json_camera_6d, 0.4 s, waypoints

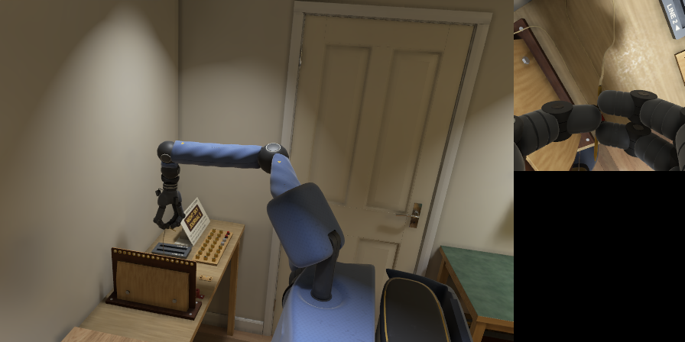R -384 248 1657, -9 96 25, 64 -14 76, 0, tips 0 -10 158, 15 8 160, -15 8 160. Base. Camera 1073, 7 -94 -33
{"arm": {"position": [-0.384, 0.248, 1.657], "rotation": [-0.766, -0.227, 0.601, 0.637, -0.144, 0.758], "gripper": 0.000, "thumb": [0.000, -0.010, 0.158], "index": [0.015, 0.008, 0.160], "middle": [-0.015, 0.008, 0.160]}, "base": [0.000, 0.000, 0.000]}

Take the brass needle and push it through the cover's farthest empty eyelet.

{"arm": {"position": [-0.323, 0.234, 1.709], "rotation": [-0.711, -0.241, 0.660, 0.698, -0.127, 0.705], "gripper": 0.000, "thumb": [0.000, -0.003, 0.154], "index": [0.015, 0.002, 0.157], "middle": [-0.015, 0.002, 0.157]}, "base": [-0.014, 0.008, 0.077]}
